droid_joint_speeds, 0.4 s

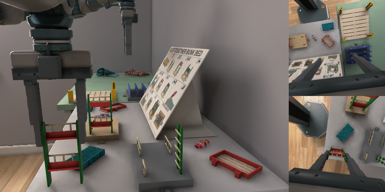R joints 86 55 -92 138 -96 88 -9, 420 -244 905, 0 0 -100, 100 2 0, 67. L joints 102 55 -91 103 99 -97 48, 586 347 1045, 0 0 -100, 0 100 0, 128. Torso joints 687. Base. Camera 527 -668 1085, 13 96 -23, 99 -13 0

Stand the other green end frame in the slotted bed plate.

[0.15, -0.21, 0.13, 0.04, 0.26, 0.11, 0.25, 0.52, 0.00, 0.00, 0.00, 0.00, 0.00, 0.00, 0.00, 0.00, 0.000, 0.000, 0.000, 0.000]
